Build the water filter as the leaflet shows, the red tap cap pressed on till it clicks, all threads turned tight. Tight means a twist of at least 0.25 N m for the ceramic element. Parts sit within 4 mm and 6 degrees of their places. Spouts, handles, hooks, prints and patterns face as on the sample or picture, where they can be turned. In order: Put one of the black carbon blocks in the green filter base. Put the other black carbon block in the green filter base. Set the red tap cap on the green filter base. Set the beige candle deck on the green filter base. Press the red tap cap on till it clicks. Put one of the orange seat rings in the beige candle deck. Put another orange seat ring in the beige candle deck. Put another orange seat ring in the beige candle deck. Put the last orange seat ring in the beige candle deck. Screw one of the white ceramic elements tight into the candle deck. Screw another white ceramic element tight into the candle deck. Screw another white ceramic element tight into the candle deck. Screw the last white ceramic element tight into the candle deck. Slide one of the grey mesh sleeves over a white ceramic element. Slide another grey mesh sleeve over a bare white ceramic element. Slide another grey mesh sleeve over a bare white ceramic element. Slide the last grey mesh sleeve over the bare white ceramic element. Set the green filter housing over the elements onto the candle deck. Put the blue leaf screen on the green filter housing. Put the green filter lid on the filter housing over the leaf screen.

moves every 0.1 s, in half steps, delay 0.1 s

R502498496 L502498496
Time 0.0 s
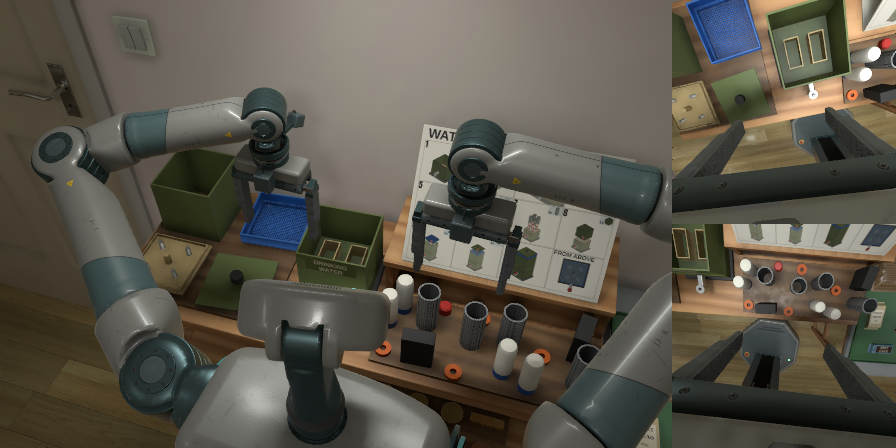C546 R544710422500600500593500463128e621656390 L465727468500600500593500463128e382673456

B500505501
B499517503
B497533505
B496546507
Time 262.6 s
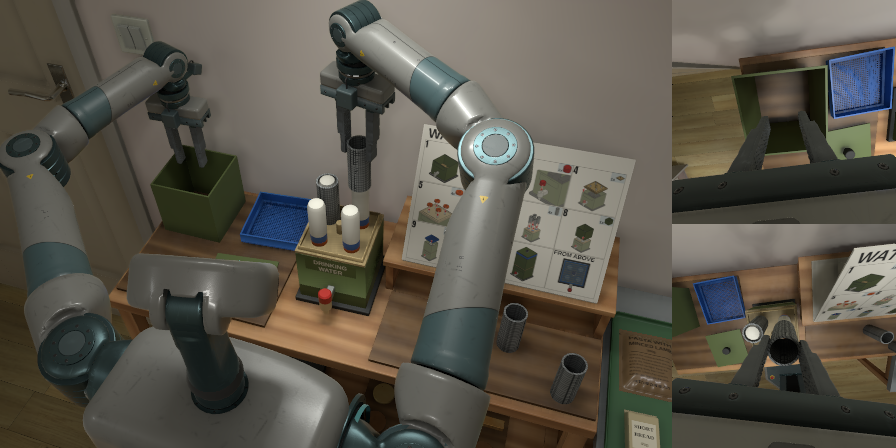C546 R503703494500600500585500447045e552651425 L405745540500600500596500472046e358684468

R500588496e517542511
R500600496
R500600496
R501594494
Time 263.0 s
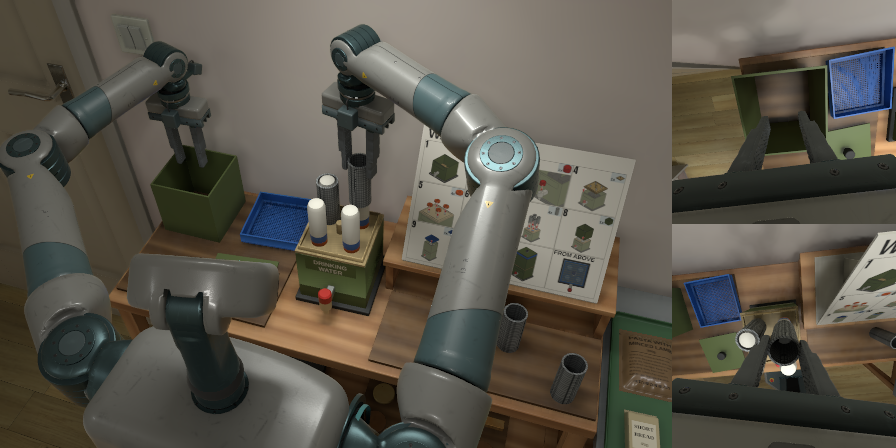C546 R503715494500600500585500447045e555657426 L405745540500600500596500472046e358684468

R503576495
R502558496
R502534496
hold
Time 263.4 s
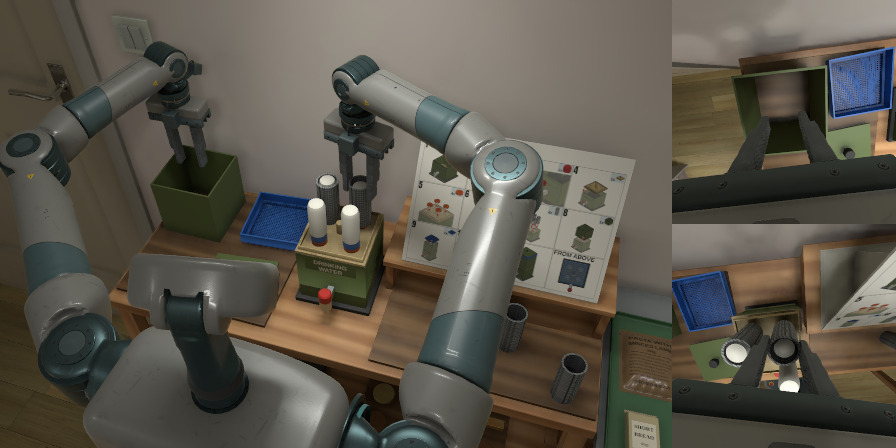C546 R503729494500600500585500447045e558664428 L405745540500600500596500472046e358684468

hold
hold
hold
R502504496500500500510
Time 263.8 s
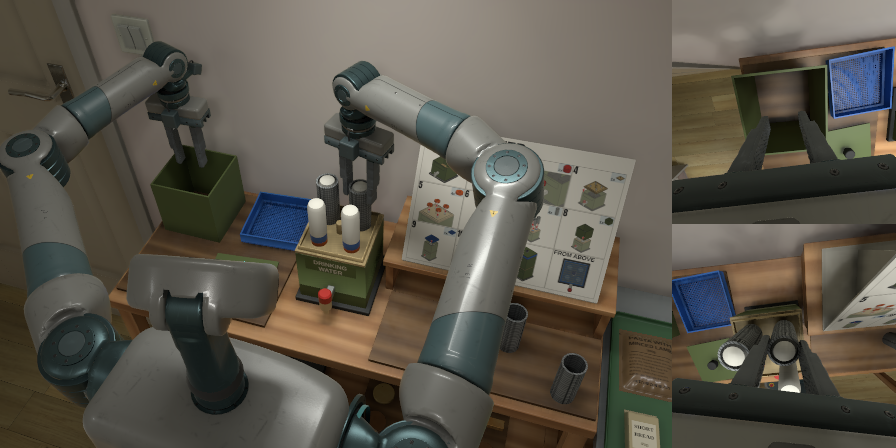C546 R503731494500600500585500447045e559665428 L405745540501600500596500472046e358684468

R502504496500500500507
hold
hold
R500492496
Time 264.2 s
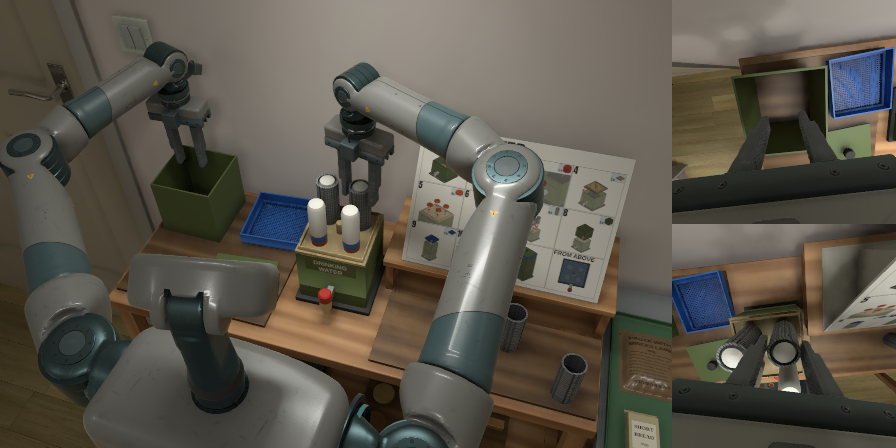C546 R503732494500600500585500447052e559665428 L405746540500600500596500472046e358684468

R500466496
R503436495
R516408488500498500500
R531398476
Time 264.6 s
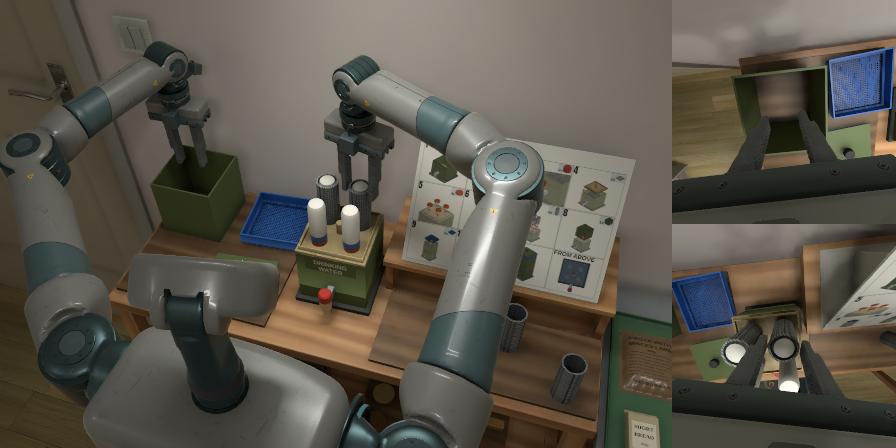C546 R503726493500600500585500447052e558663428 L405745540500600500596500472046e358684468

R564424455500494500500
R589462437500492500500e584480451
R608502425500490500500e608500441
R615526420499490502500e615514436
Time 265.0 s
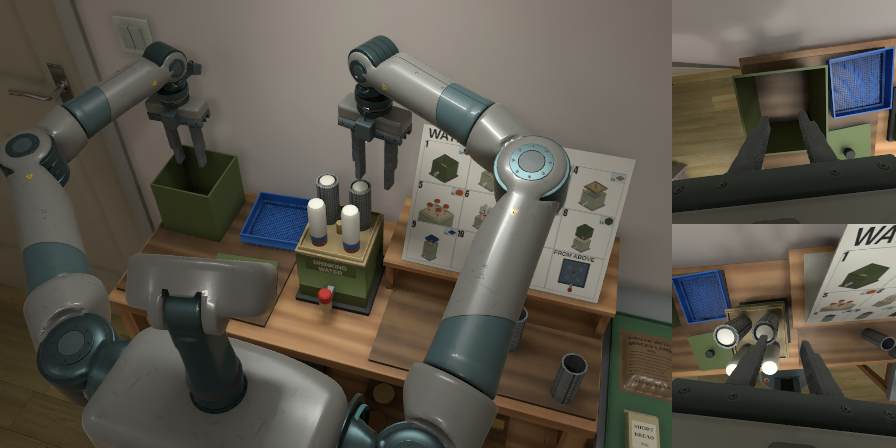C546 R513715487500600501587500450052e565657422 L405745540501600500596499472046e358684468

R615542420497490501500
R612552420497490501500
R609558423498490499500
R608562425500490500500
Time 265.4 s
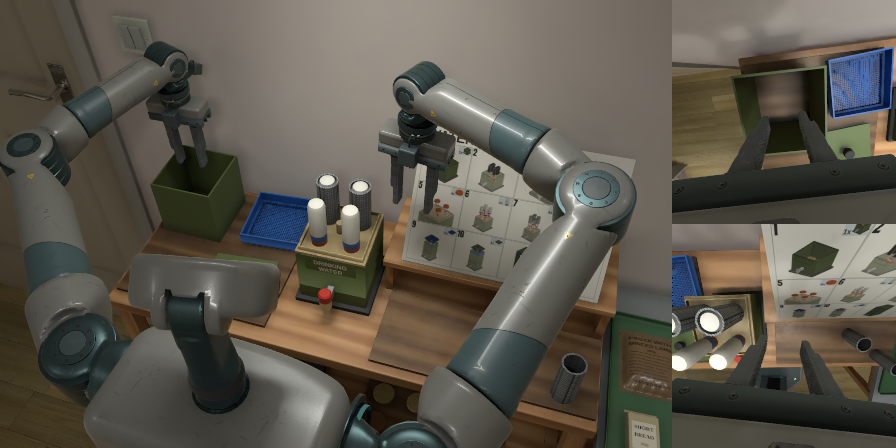C546 R531722475500600500589500455052e584660411 L405745540500600500596500472046e358684468

R606566424500490500500
R608568425498490499503e586544419
R606570424498490499500
R605572426498490499500
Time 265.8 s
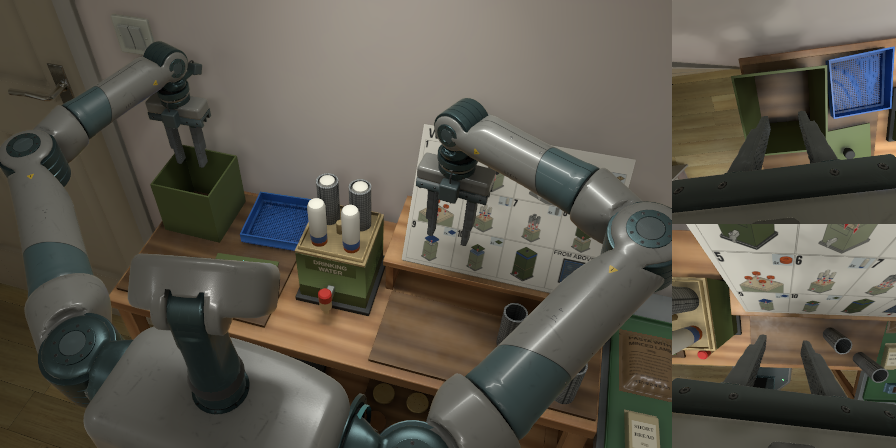C546 R548733464500600501592500460055e600667398 L405745540501600500596500472046e358684468

R602574426498490499500
R601574428500490500500
R600578430500490500500
R598580431500492500500e551546412
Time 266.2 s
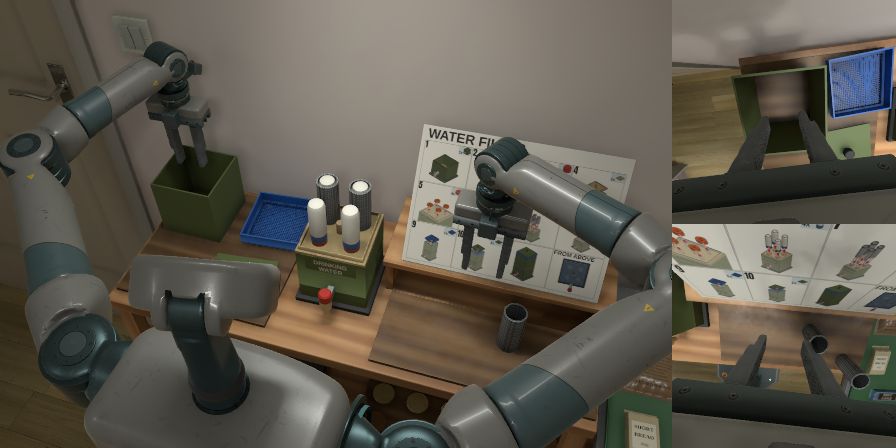C546 R564745452500600500594500465055e611675384 L405745540501600500596500472046e358684468

R587578438500492500500e540540424
R571568450500494500500e530534437
R544546465e518528464
hold
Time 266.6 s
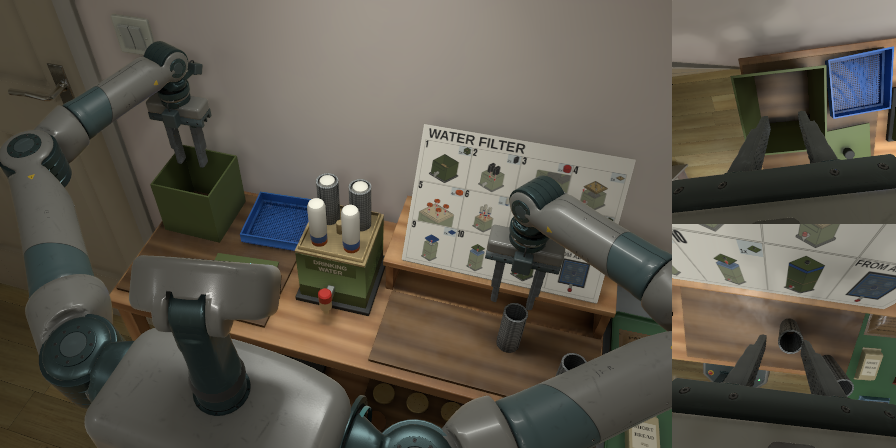C546 R577757443500600500595500469055e619682370 L405745539500600500596500472046e358684468

hold
R502502496
hold
hold
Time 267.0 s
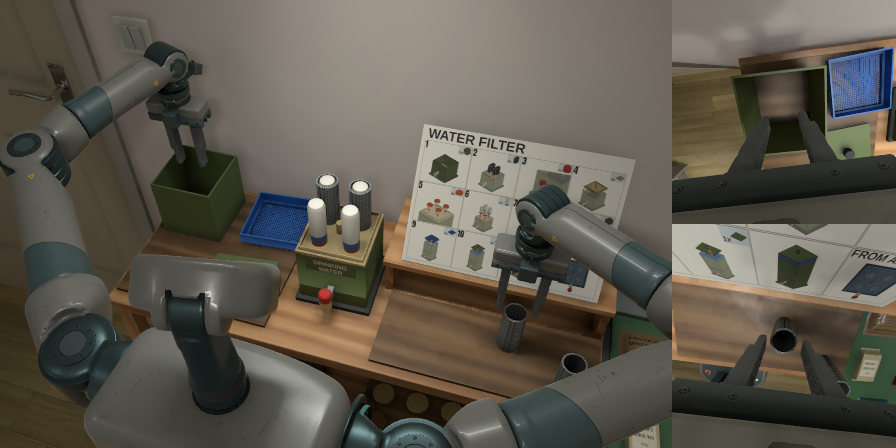C546 R579759442500600500595500470055e620684367 L405745540500600500596500472046e358684468

R501520498
R500542500
R500556500
R498554499
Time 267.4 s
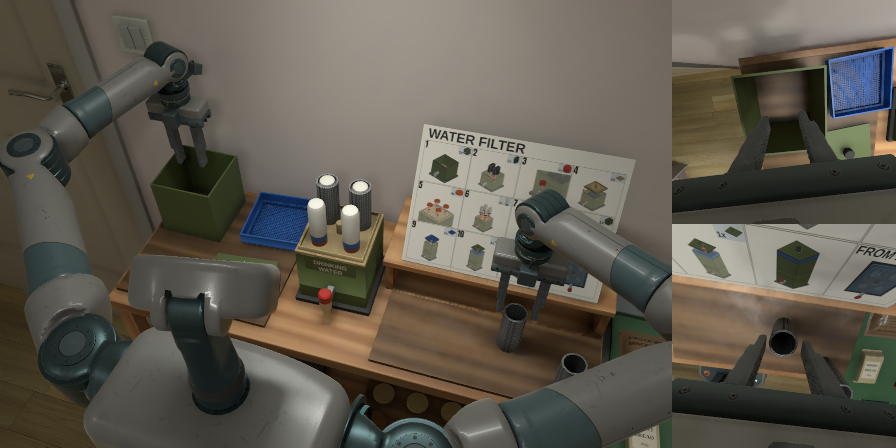C546 R579763442500600500595500470055e620685368 L405745539500600500596500472046e358684468

R499538497
hold
hold
R499500497500500500487
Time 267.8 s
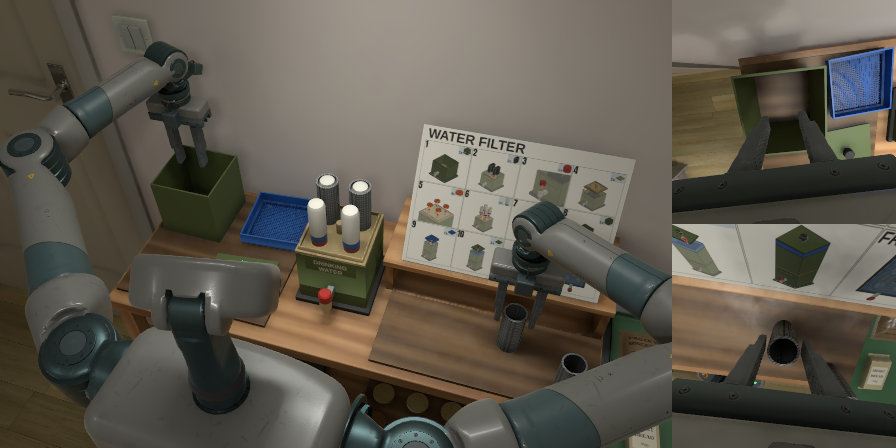C546 R579769442500600500595500470055e620688368 L405745540500600500596500472046e358684468

hold
hold
hold
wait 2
R489472503
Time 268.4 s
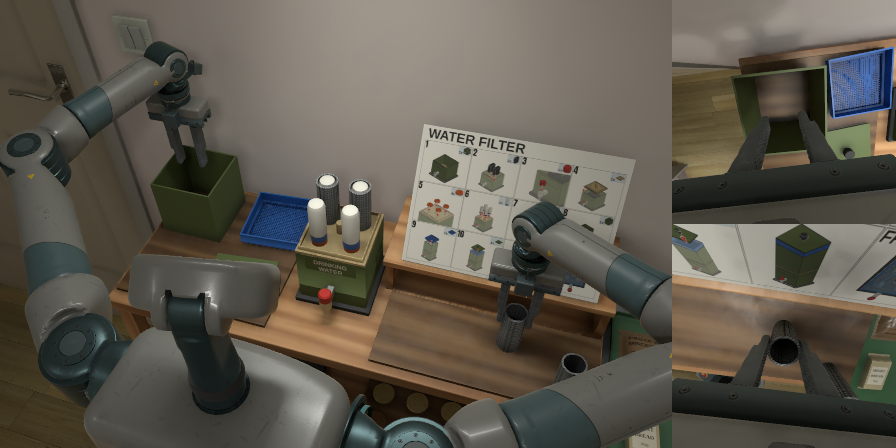C546 R579769442500600500595500470045e620688368 L405745540500600500596500472046e358684468

R475444509
R452414517
R435400523e472444551
R419392531e464442565
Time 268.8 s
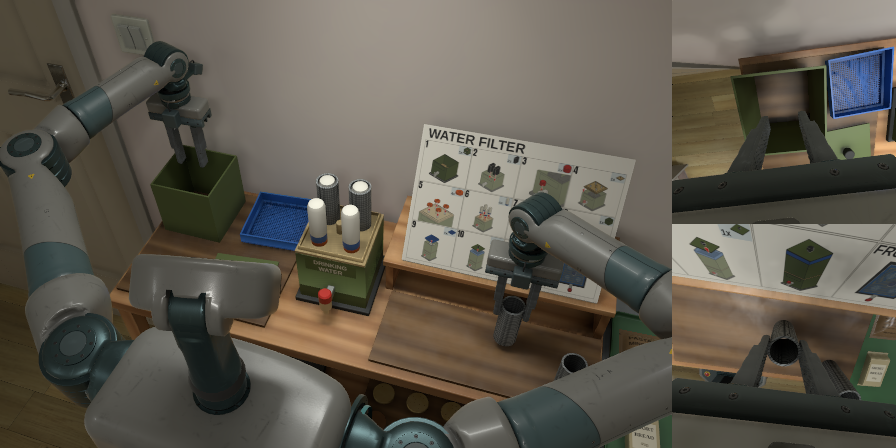C546 R576763443500600500595500469045e619686370 L405745540500600500596500472046e358684468

R413392534e455436573
R407394536500498500500
R405398535
R403400535
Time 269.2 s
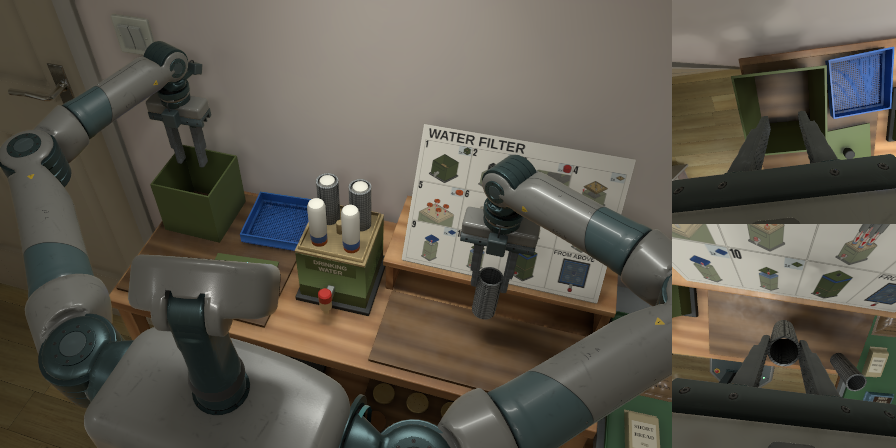C546 R563746449500600500595500470045e613676380 L405745540500600500596500472046e358684468

R400402536
R399404538
R397408537e425440573
R397408537e420440570
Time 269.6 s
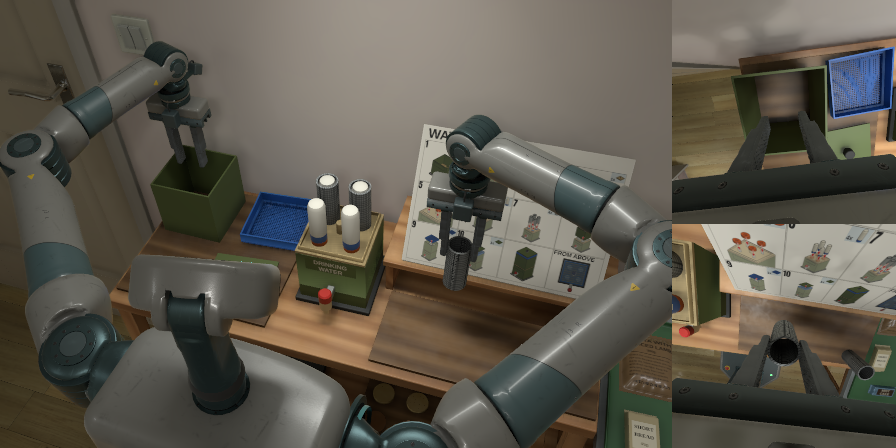C546 R548731455500600500595500470045e604667392 L405745540500600500596500472046e358684468

R396410539e415440567
R394412540e409444566
R394414540
R391416540
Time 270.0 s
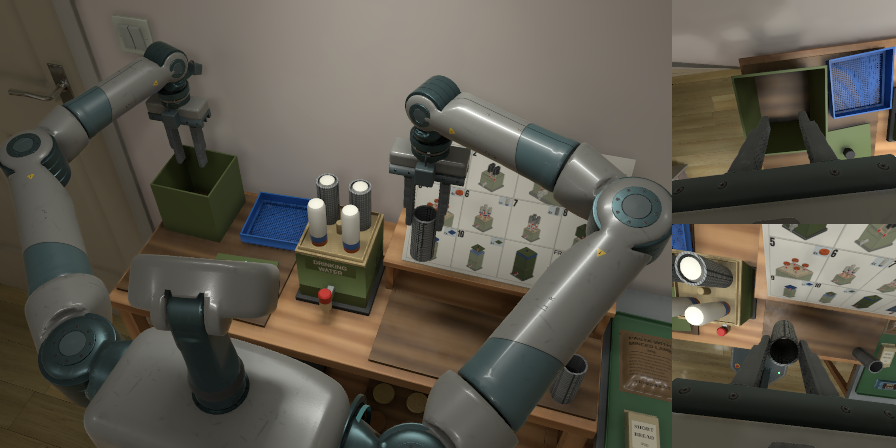C546 R531716462500600500596500470045e591657402 L405745540500600500596500472046e358684468

R391418540
R388422541
R388426541e384458553
R383432543502498501500e376462550
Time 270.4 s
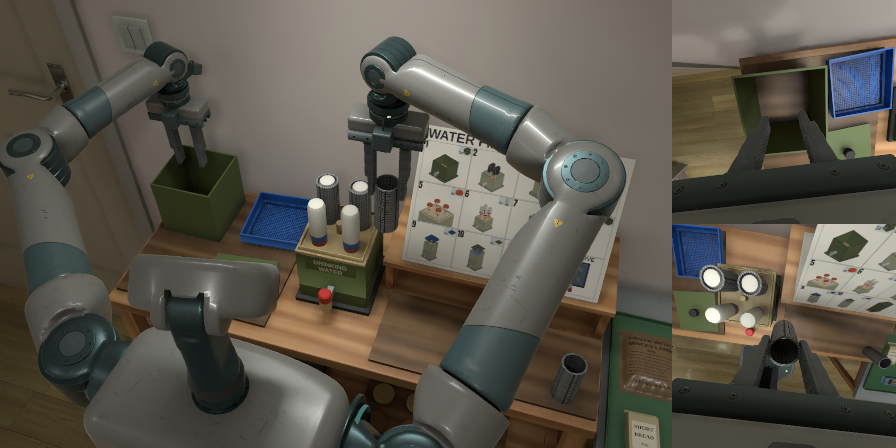C546 R514703469500600499596500470045e575649412 L405745540500600500596500472046e358684468

R380440543e371468548
R377460544e366482549
R382482544e371496548
R405520536
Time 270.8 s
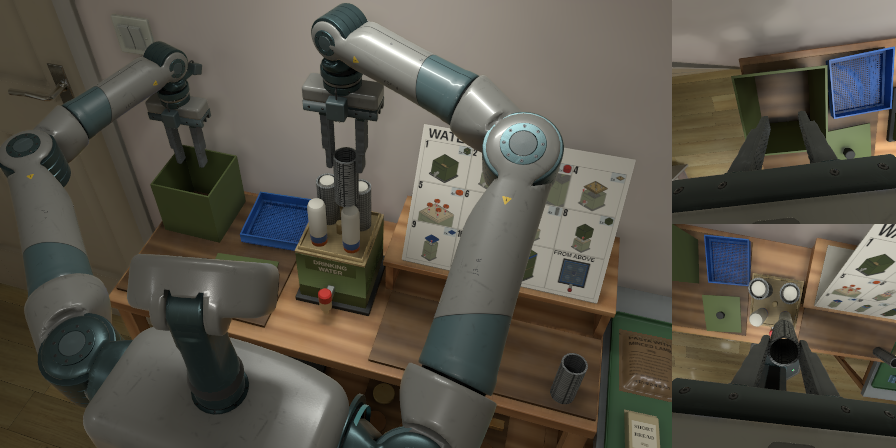C546 R495694476500600499596500471045e556643419 L405745540500600500596500472046e358684468

R435546523
R466546511
R487528502
hold
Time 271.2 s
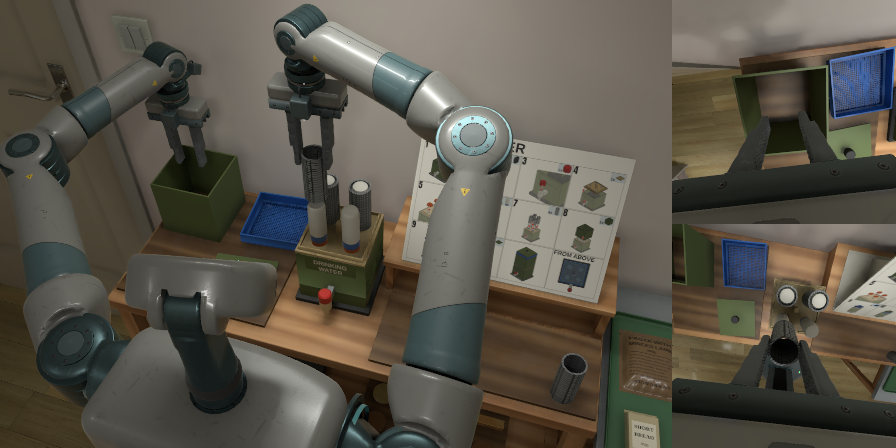C546 R482699482500600499596500471045e544646425 L405746540501600500596499472046e358684468

hold
hold
hold
R502504496
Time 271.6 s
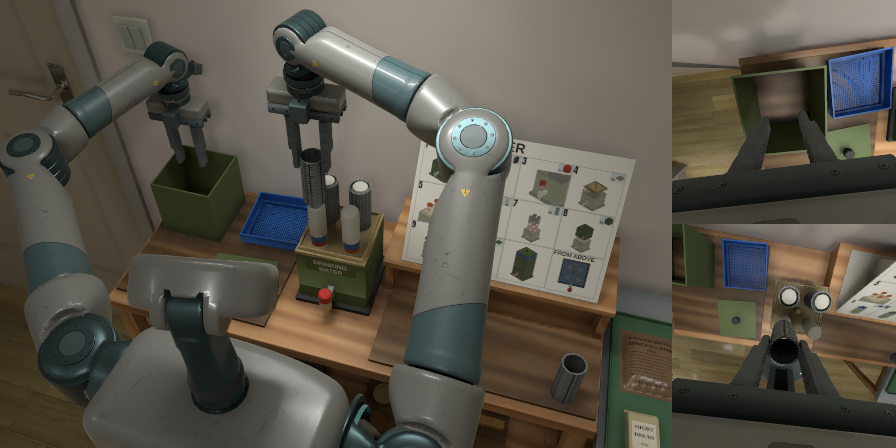C546 R481700482500600500596500471045e544646425 L405745540500600500596500472046e358684468

R503510495498500499500
R503520495
R503530495
R502550496
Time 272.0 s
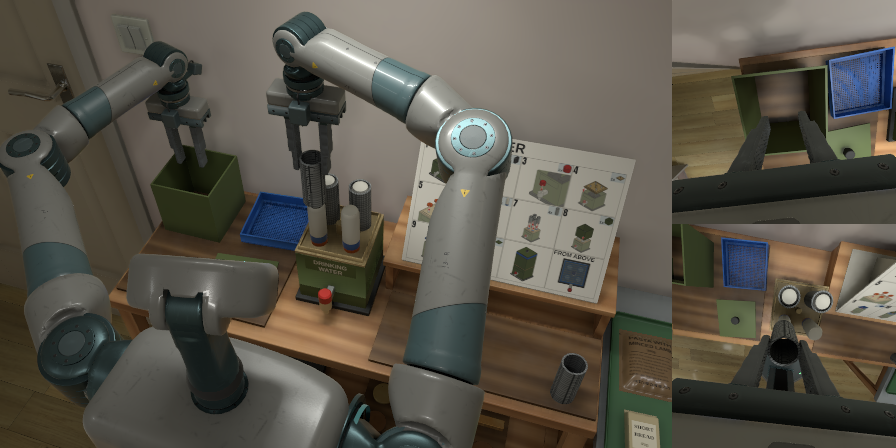C546 R481701482500600499596500471045e544647426 L405745540500600500596500472046e358684468

R502568496
R502588496
R503602495e515550518
R502600496
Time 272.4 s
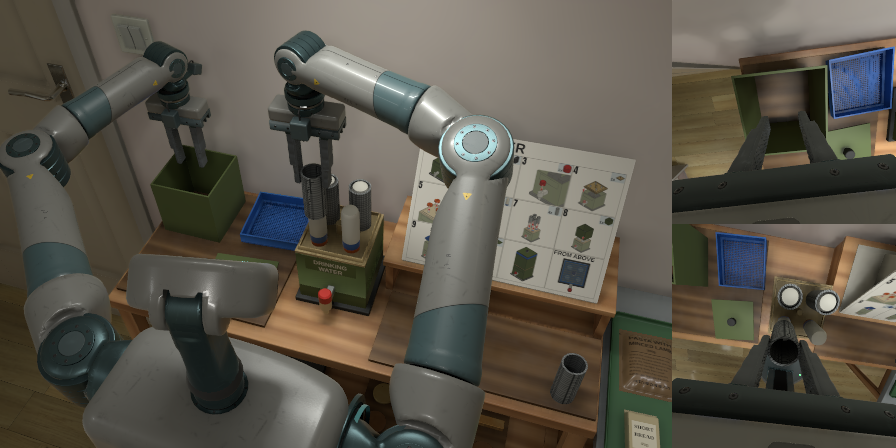C546 R481711482501600499596499471045e546652427 L405745540501600500596500472046e358684468

R500592496
R500574496
R500558496
R502536496
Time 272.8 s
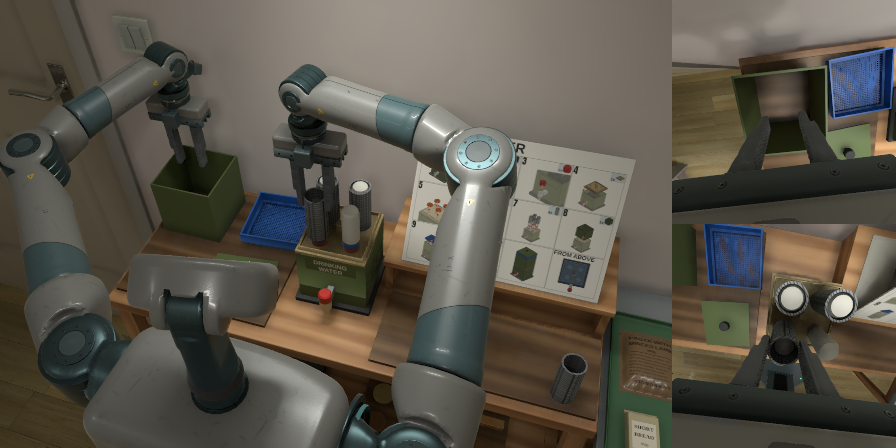C546 R481727482500600499596499471045e548659430 L405745540500600500596500472046e358684468

hold
hold
hold
hold
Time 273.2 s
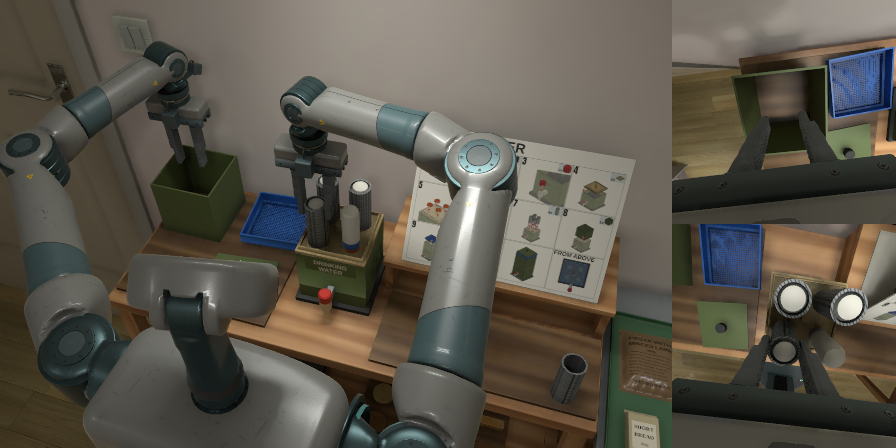C546 R481731482500600499596499471045e549661430 L405745540500600500596500472046e358684468

R502502496500500500507
hold
hold
hold
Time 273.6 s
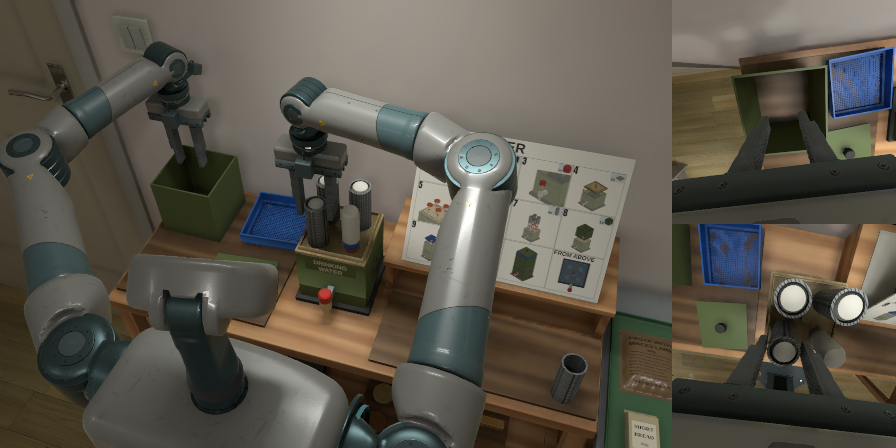C546 R481731482501600499596499471052e549662430 L405746540500600500596500472046e358684468

R500490496
R500464496
R505434496
R521408487
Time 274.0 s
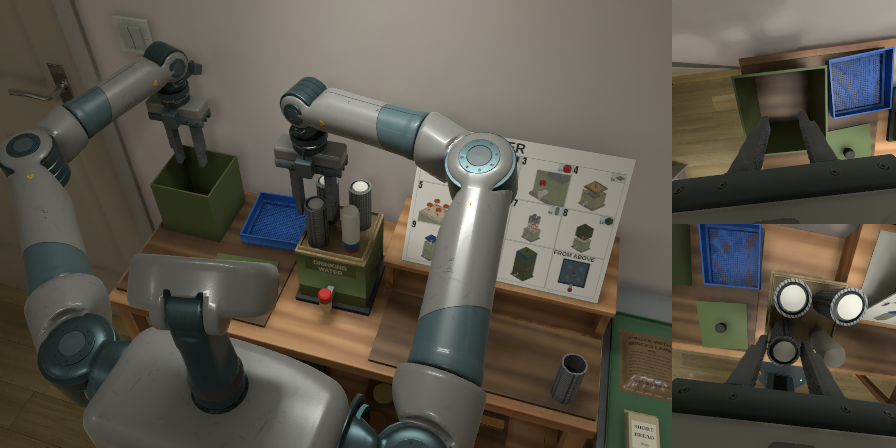C546 R481730482501600499596499471052e549661430 L405745540500600500596500472046e358684468

R545400472
R578422454e570458456
R606456437e600474448
R625490427e620492440
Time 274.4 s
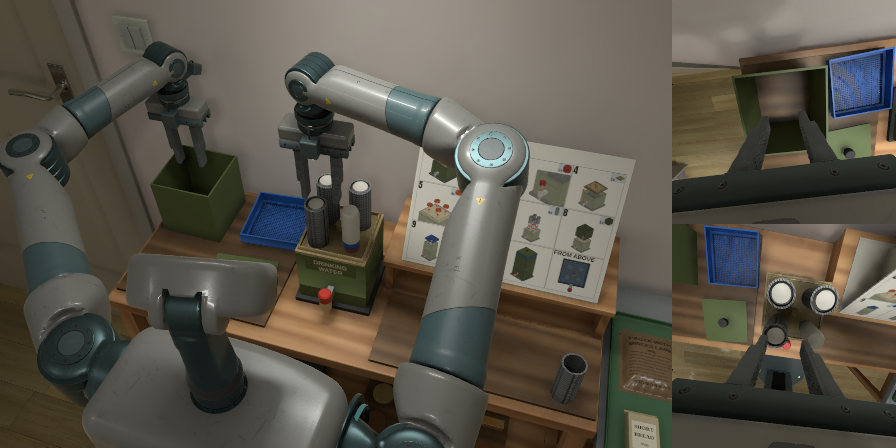C546 R486716479500600500596499471052e553654426 L405746540501600500596499472046e358684468

R631512424
R631524424
R629530423
R628536422e618530423
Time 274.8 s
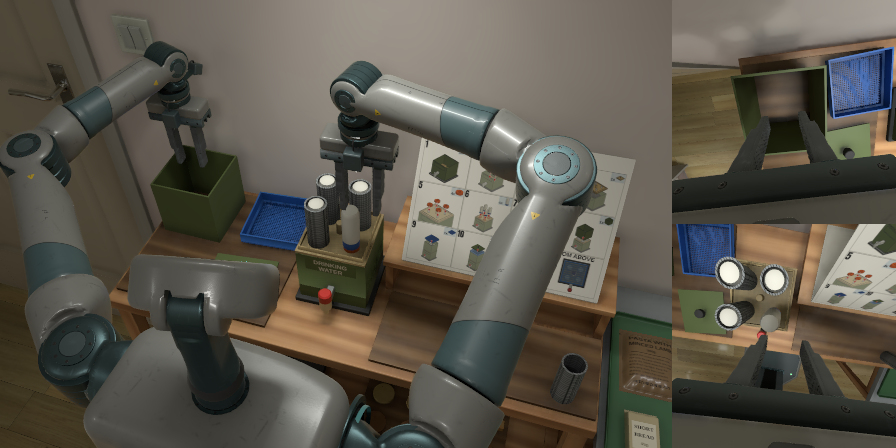C546 R506716468500600500596500471052e573653415 L405745540500600500596500472046e358684468

R628538422e613532419
R627542424e607534413
R627544424e603540408
R626548425e595544406
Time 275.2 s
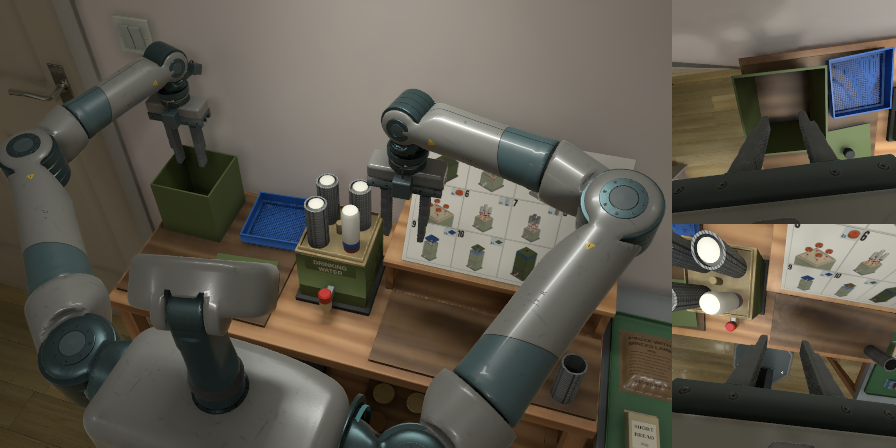C546 R526722456500600500596500471052e592658402 L405745540501600500596499472046e358684468

R626548425500502500500e592550400
R626550425e586550394
R626550425500502500503e579552390
R624552424e571554388
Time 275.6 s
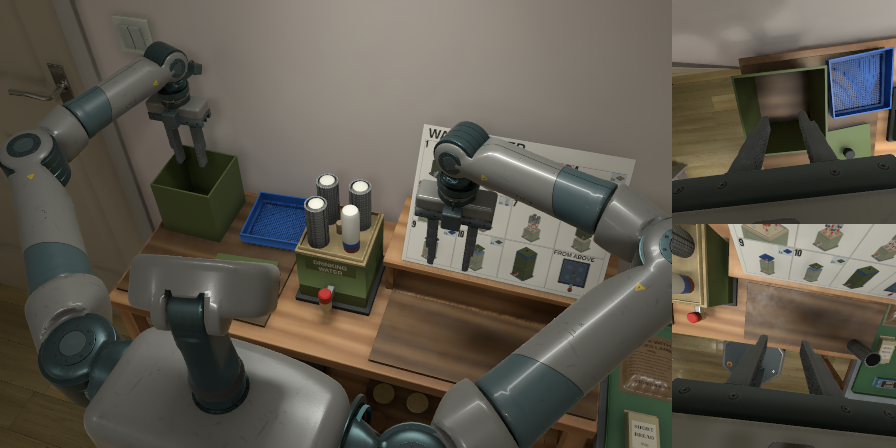C546 R546730445500600500596500471052e608665385 L405745540501600500596499472046e358684468

R623554426e563554386
R622554428e555552384
R622556428
R620558427
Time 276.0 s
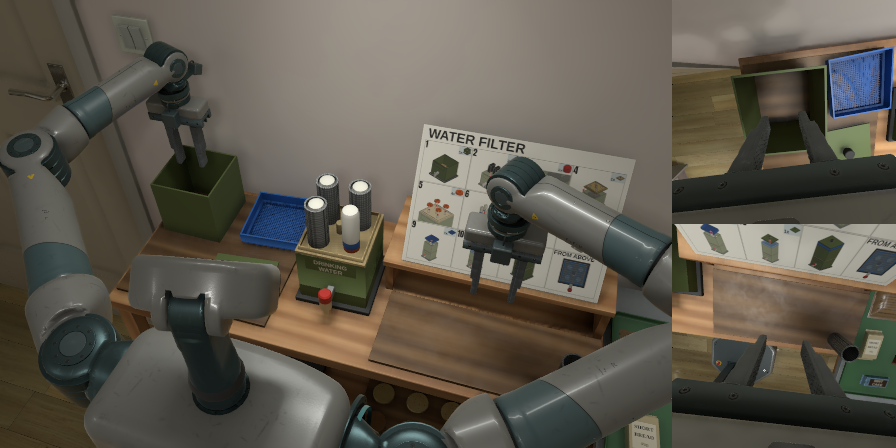C546 R566739433500600500595500470055e619673366 L405745540500600500596500472046e358684468

R620560427
R619562429
R617564430
R606560437
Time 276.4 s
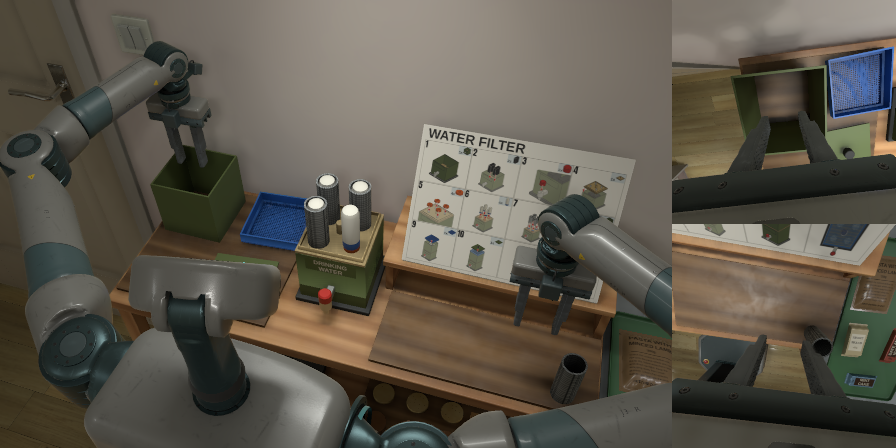C546 R585748422499600500595501470055e625682347 L405745539500600500596500472046e358684468

R586556447e507528422
R558538466
hold
R509506491
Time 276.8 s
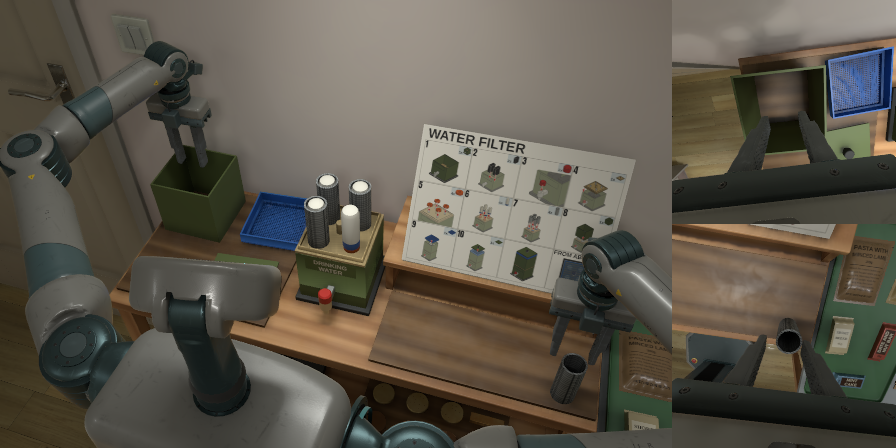C546 R600758414500600500595501470055e626688332 L406745539500600500596500472046e358684468

hold
hold
R499498497
R499502497
R498522499
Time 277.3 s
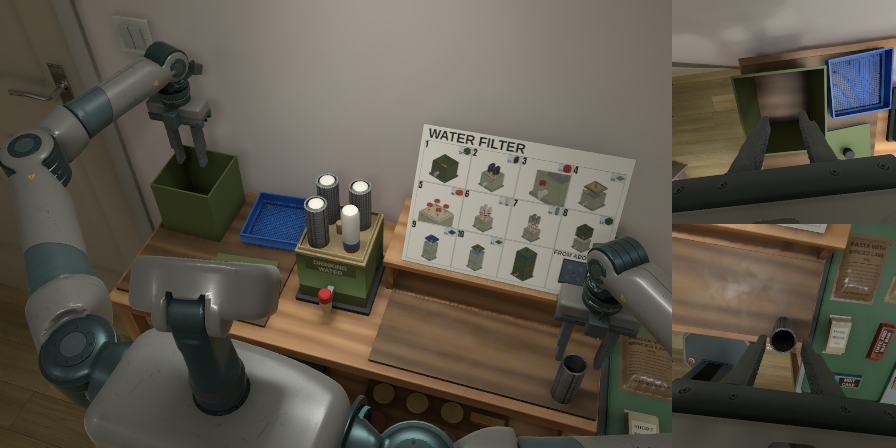C546 R601759413500600500595500470055e626688331 L405745540500600500596500472046e358684468

R497544501500502500500
R497556501
R498554499
R498536499
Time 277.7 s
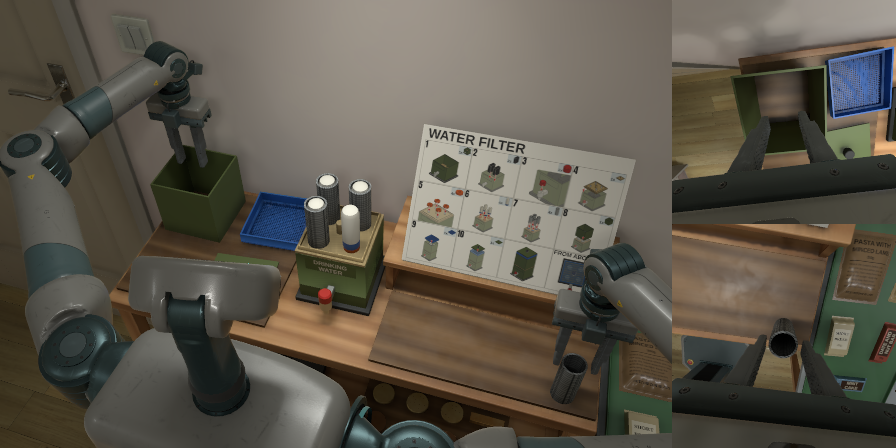C546 R601764413500600500595500470055e626690332 L405745539500600500596500472046e358684468

hold
hold
R497500496500500500487
hold
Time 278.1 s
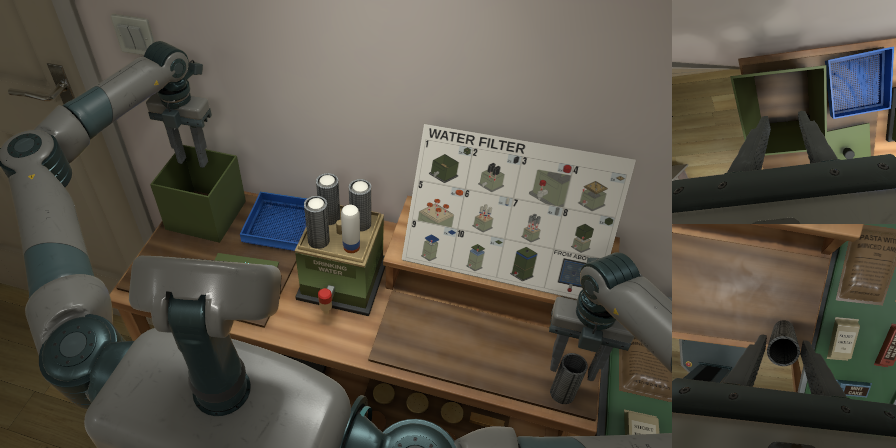C546 R601769413500600500595500469055e626691332 L405745539500600500596500472046e358684468

R499500497
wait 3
R485472506
R471444516
R446416532
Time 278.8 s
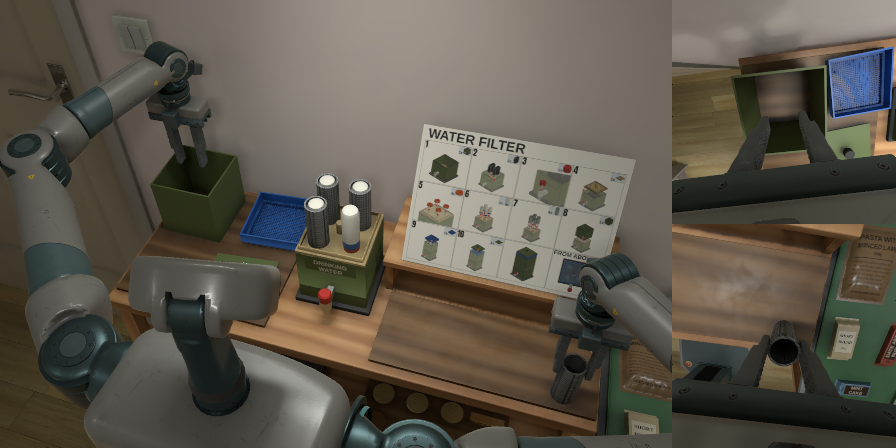C546 R600768413500600500595500469045e626691333 L405745539500600500596500472046e358684468

R426402544
R412400552e488450592
R405400557e483444600
R401404560e476436606
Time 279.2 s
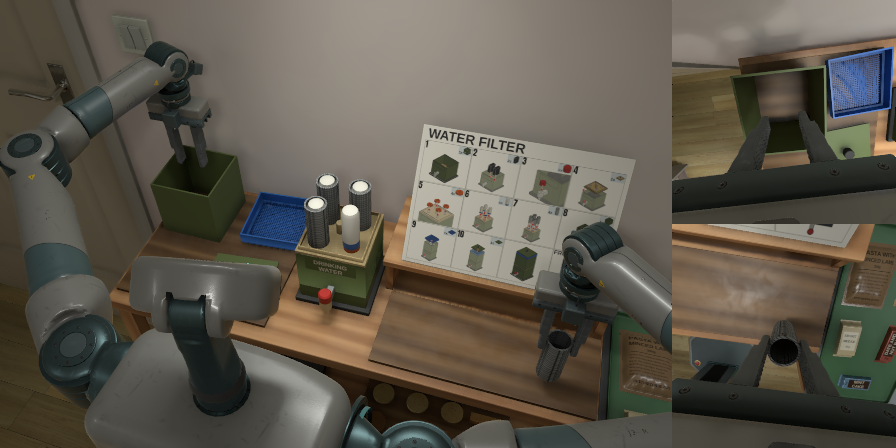C546 R591755419500600500595500469045e626686342 L405745539500600500596500472046e358684468

R398406560502498501500
R395410561
R394412560
R393414562
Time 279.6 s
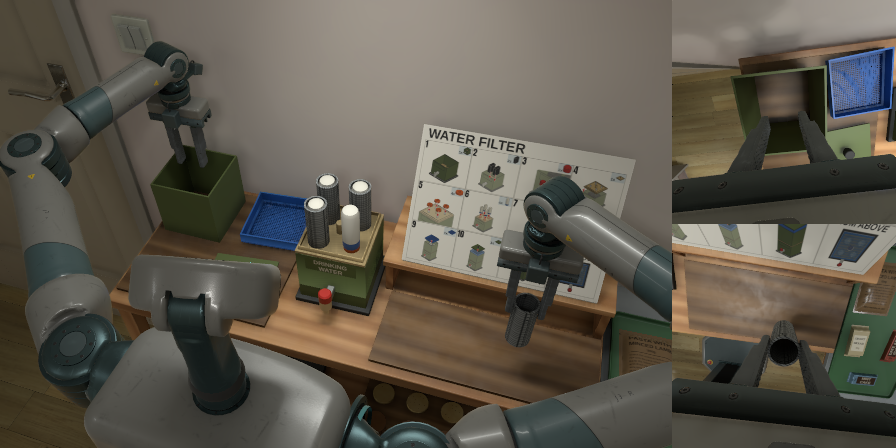C546 R575740429500600500595500470045e622676358 L405745540500600500596500472046e358684468

R393416562e442436610
R392416564e434434607
R392418564e427434604
R390420563e422438601
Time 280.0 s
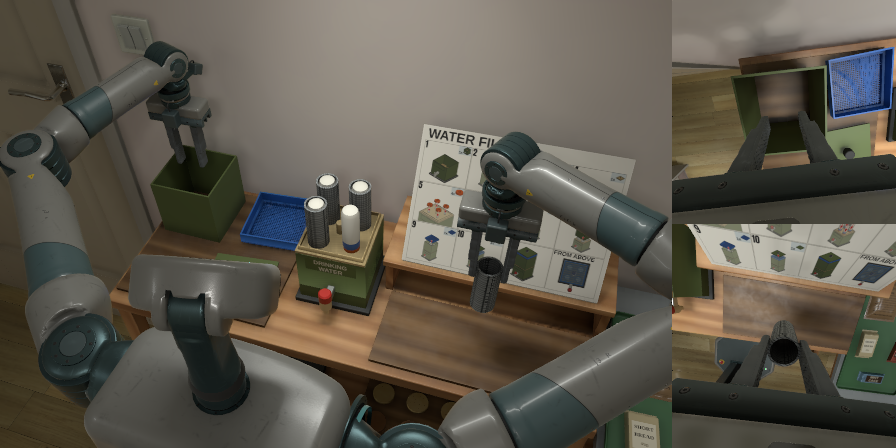C546 R558727440500600500595500470045e613666375 L405745540500600500596500472046e358684468

R389422564e415442599
R389424564e410446597
R388428566e404448591
R388428566502498501500
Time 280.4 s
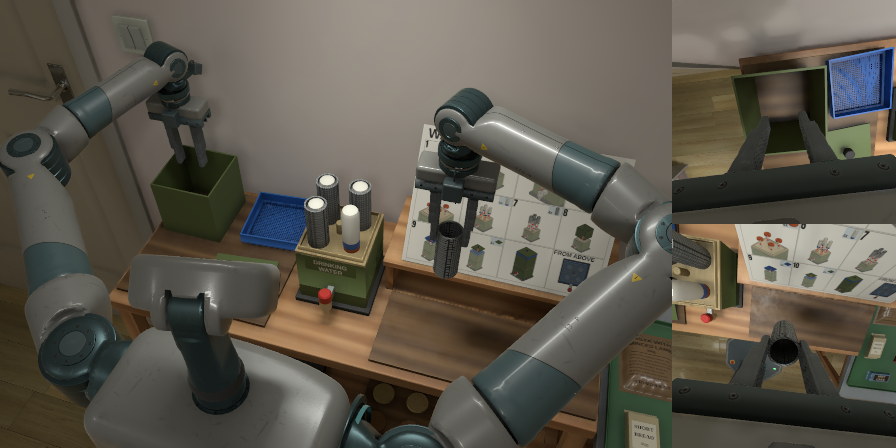C546 R541714450500600500595500470045e601656390 L405745540500600500596500472046e358684468

R385430567
R385434567
R383440568
R382448569e374468575
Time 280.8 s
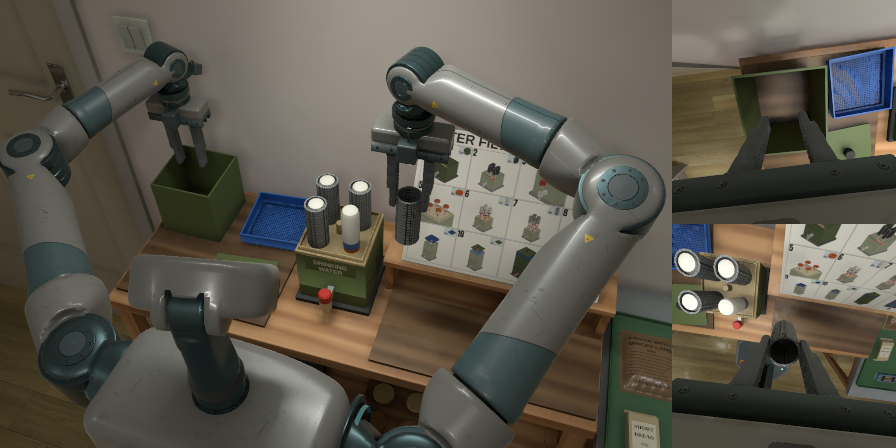C546 R523703462500600500596500471045e585648404 L405745540500600500596500472046e358684468

R383460568e375476568
R398488560e391492561
R419514547e416510552
R451522528e451516535
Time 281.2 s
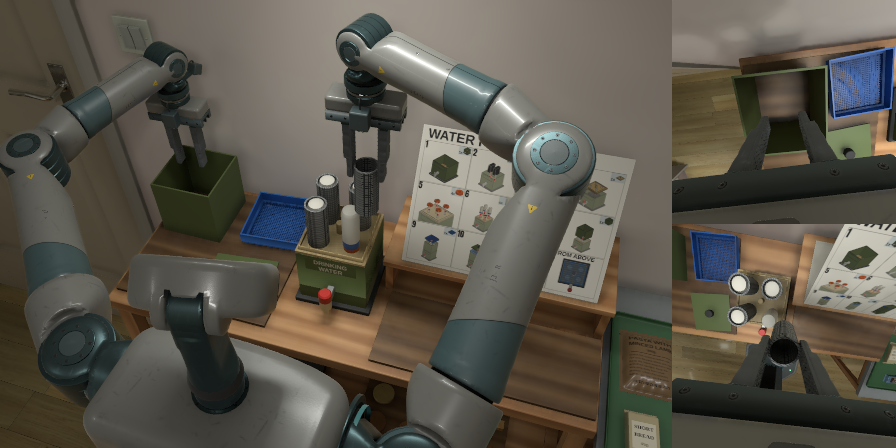C546 R504697473500600500596500471045e565644415 L405745540500600500596500472046e358684468

R477516512e475512520
hold
hold
hold
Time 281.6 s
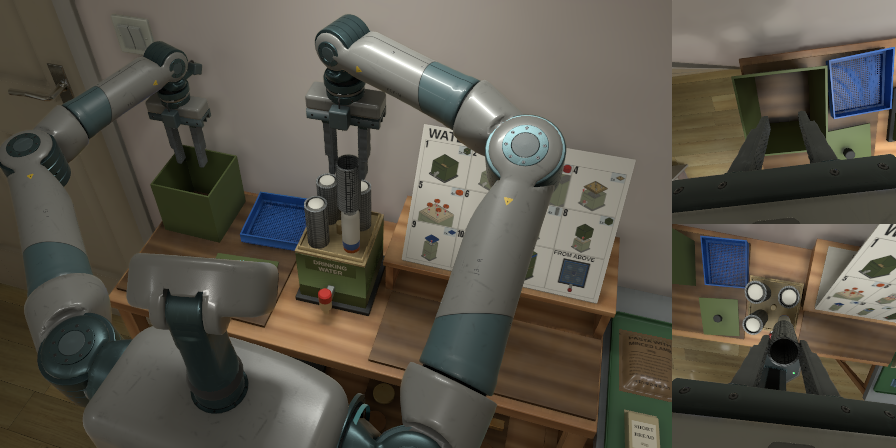C546 R498700477500600500596500471045e560645418 L405745540500600500596500472046e358684468

hold
R502504496498500499500
R502510496
R503520495
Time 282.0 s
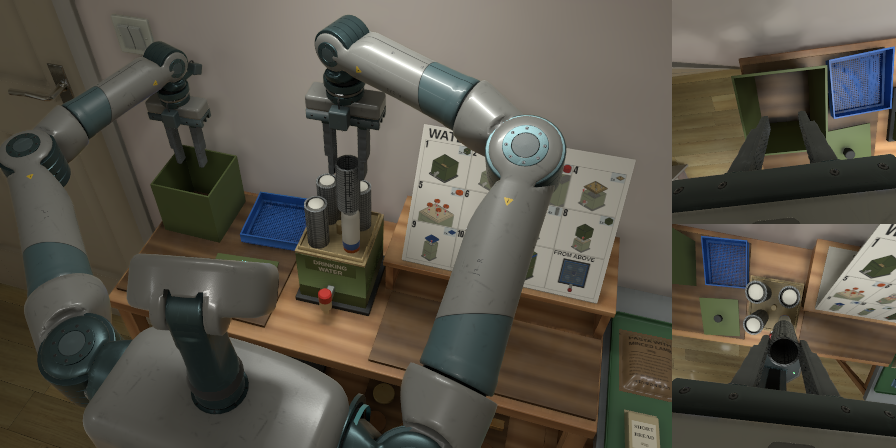C546 R498700477500600500596500471045e560645419 L405745540501600500596500472046e358684468

R503530495
R502550496
R502568496
R502588496
